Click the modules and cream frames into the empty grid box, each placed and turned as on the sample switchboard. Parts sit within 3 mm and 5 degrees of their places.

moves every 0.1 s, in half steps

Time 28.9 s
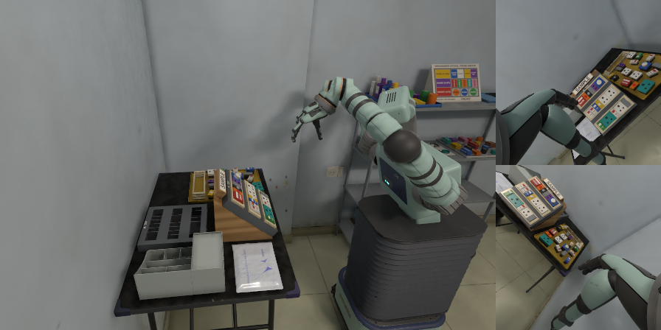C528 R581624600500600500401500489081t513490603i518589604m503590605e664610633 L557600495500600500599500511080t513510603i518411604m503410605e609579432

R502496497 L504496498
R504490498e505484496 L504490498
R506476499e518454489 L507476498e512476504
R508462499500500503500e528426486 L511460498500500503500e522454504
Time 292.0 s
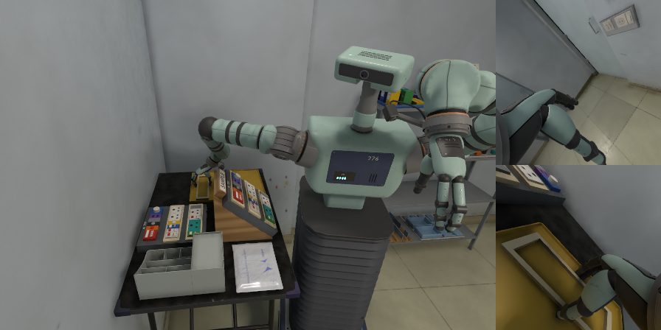C528 R448690560500600500401500488058t513502605i518573606m503571605e468598513 L577569350500600500513500599080t513510603i518411604m503410605e649544398

Rt500510500i500496499m500499500
Rt500519499i500490499m500496499
R502498501t501524498i499487499m500494499
R502492501m500493499
R502482501t501523498i499485499m500490499
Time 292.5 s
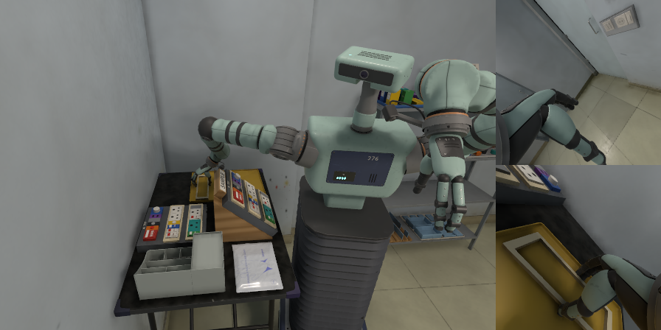C528 R448690560500600500401500488054t513505605i517572605m503572605e468597513 L577569350500600500513500599080t513510603i518411604m503410605e649544398

R502470501i500485499
R497458498
R483438482
R468426463
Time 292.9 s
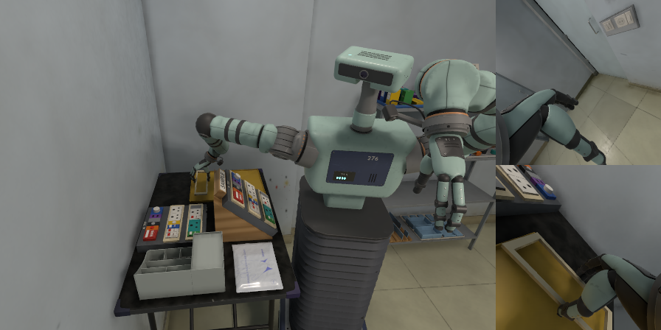C528 R446681558500600500401500488054t513505605i518571605m503571605e466591508 L577568350500600500513500599080t513510603i518411604m503410605e649544398

R451438441498502499500
R440460423
R434480408
R435492399
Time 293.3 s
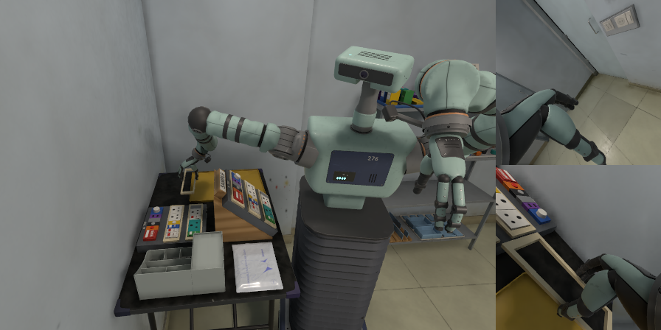C528 R433672542500600500401500489054t513505605i518571605m503571605e463581493 L577569349500600500513500599080t513510603i518411604m503410605e649544398

R440496393
R445496389
R452496387
R458496386
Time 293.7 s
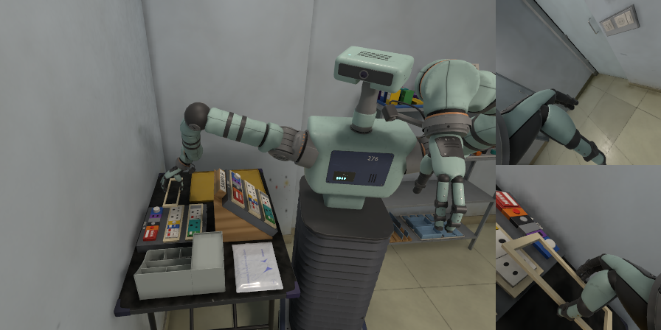C528 R421672517500600500401500489054t513505605i518571605m503571605e464574480 L577569350500600500513500599080t513510603i518411604m503410605e649544398

R462496384
R466496385
R471498391
R479504404
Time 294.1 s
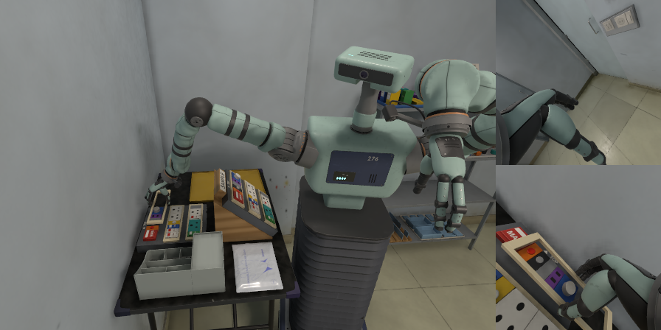C528 R413672492500600500401500489054t513505605i518571605m503571605e467567471 L577569349500600500513500599080t513510603i518411604m503410605e649544398

R488512426
R493514450
R497508478
hold
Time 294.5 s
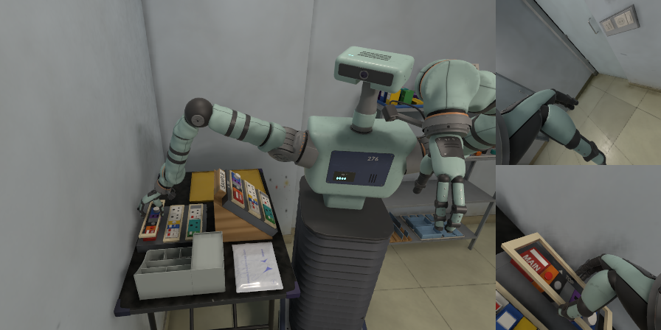C528 R411675480501600500401501489054t513505605i518571605m503571605e466568470 L577569350500600500513500599080t513510603i518411604m503410605e649544398

hold
hold
hold
hold
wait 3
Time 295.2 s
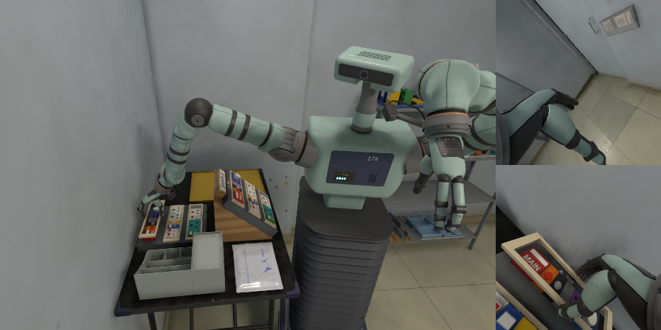C528 R411675480500600500401500489054t513505605i518571605m503571605e466568470 L577569350500600500513500599080t513510603i518411604m503410605e649544398

R502502501499500502500
R500508503499500504500
R502512504
R503512502499498502500
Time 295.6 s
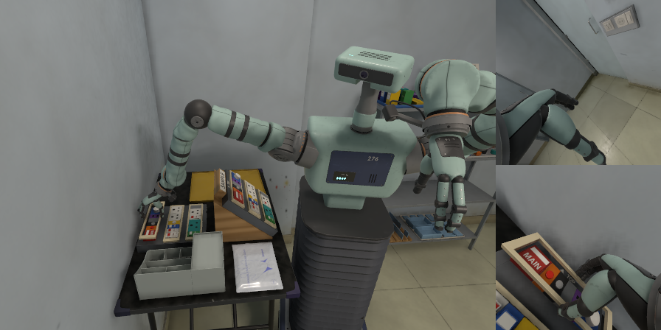C528 R411678480499600500401499489054t513505605i518571605m503571605e466570472 L577569350500600500513500599080t513510603i518411604m503410605e649544398

R502512501
R502510501
R502508501t500524497
R502506501
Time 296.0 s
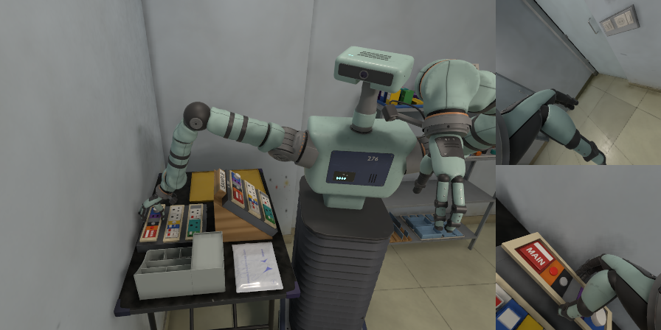C528 R411681480498600499401498488053t513505605i518571605m503571605e464572474 L577569350500600500513500599080t513510603i518411604m503410605e649544398

R502504501
R502504501
hold
hold
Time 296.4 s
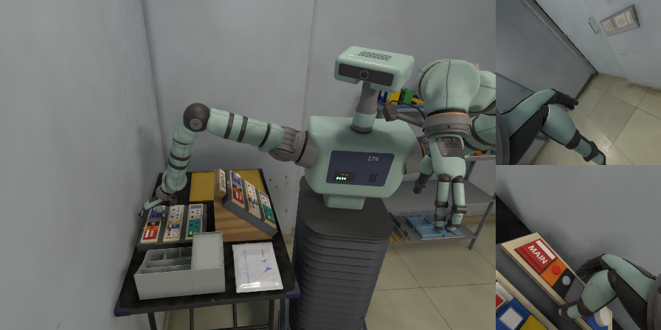C528 R411682480498600499401498488053t512505605i518571605m503571605e464573475 L577569350500600500513500599080t513510603i518411604m503410605e649544398

hold
R502494501500500500500t500512500i500493500m500495500
R502494501500500497500t500499500i500499500m500499500
Ri500501500m500501500
R502494504t500499500i500502500m500502500
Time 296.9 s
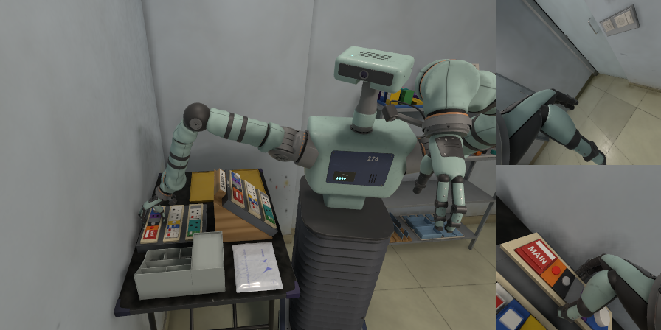C528 R411682480500600499401500488057t512502605i518571605m503571606e464573475 L577569350500600500513500599080t513510603i518411604m503410605e649544398

R502492504t500499500i500502500m500503500
R502492501t500498500i500503500m500503500
R502488501t500495500i500506500m500506500
R503482502t500497500
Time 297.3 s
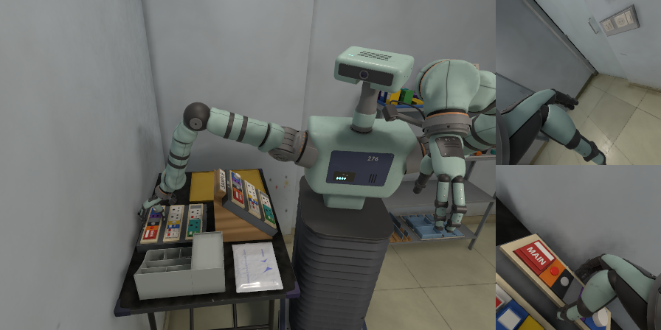C528 R410681480500600499401500488063t512500605i518575606m503575606e464572474 L577569350500600500513500599080t513510603i518411604m503410605e649544398

R503482502t500499500
R502484501t500501500
R502488501
hold
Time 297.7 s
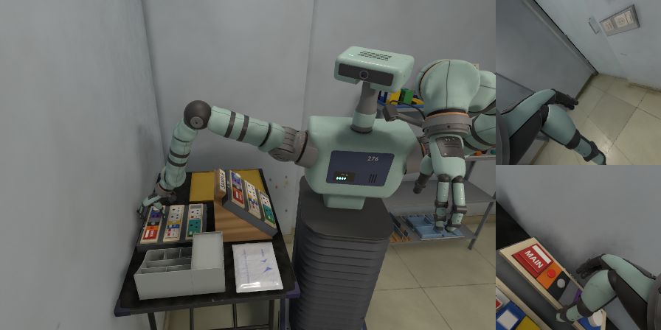C528 R411678480500600499401500488067t512499605i518579606m503579606e465570473 L577569350500600500513500599080t513510603i518411604m503410605e649544398

hold
hold
hold
R505498494500502503500t500505500i500496500m501495500
R508502486501502506500
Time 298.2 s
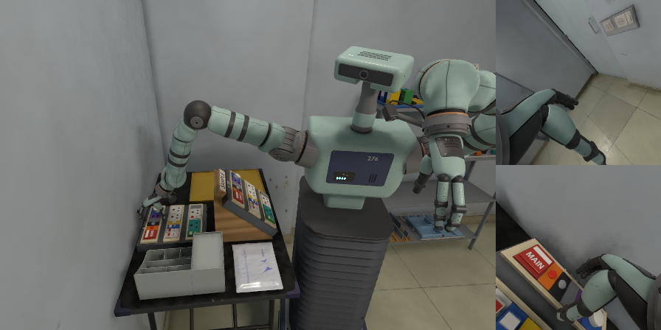C528 R411679479498600499401498489063t512501605i518577606m503577606e465570472 L577568350500600500513500599080t513510603i518411604m503410605e649544398

R507504490500502503500i500496500
R504504498t500504500i500496500m500495500
R502504501t500505500i500496500
R500506503i500496500
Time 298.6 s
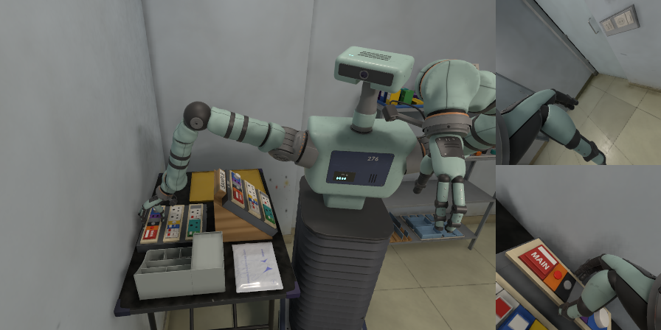C528 R411681478498600500401498489053t513506605i518572606m504571606e465571472 L577569350500600500513500599080t513510603i518411604m503410605e649544398

R502508504t501512499i500493499m500496499
R503508502t501520498i500488499m500493499
R502510501t501513499i500493499m500495499
R502514501i500494500
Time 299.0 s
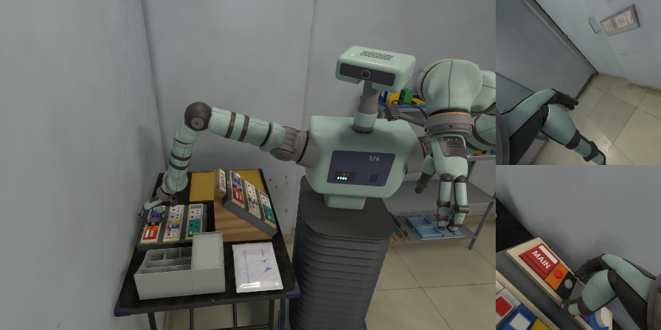C528 R412681478497600500401497490045t512512604i518568605m504571605e464572474 L578568350500600500513500599080t513510603i518411604m503410605e649544398

R500520503500500500500t501509500i500493500m500494500
R500524503t501510499m500493500
Rt501508500i500494500m500494500
Rt501503500i500498500m500496500
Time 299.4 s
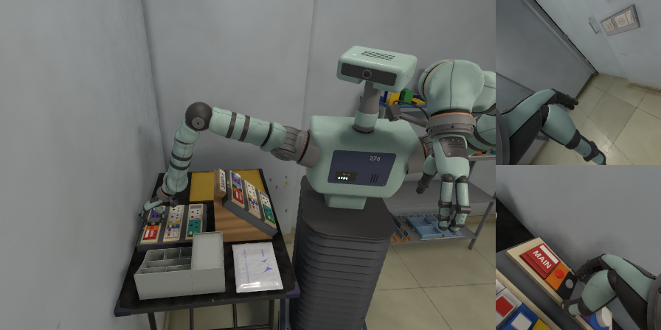C528 R412681478497600500401497490045t512512604i518568605m503571605e464573474 L579569350499600500513500599080t513510603i518411604m503410605e649544398

R499512504t501497501i500501500m500497500
R499500504
R499494504
R502490504
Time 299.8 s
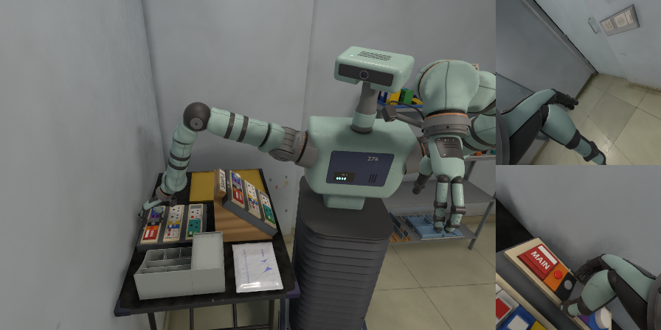C528 R411681478498600500401498490046t513510605i518569605m503568605e465572473 L577569349500600500513500599080t513510603i518411604m503410605e649544398

Rm500501500
hold
Rt500499500i500501500m500502500
hold
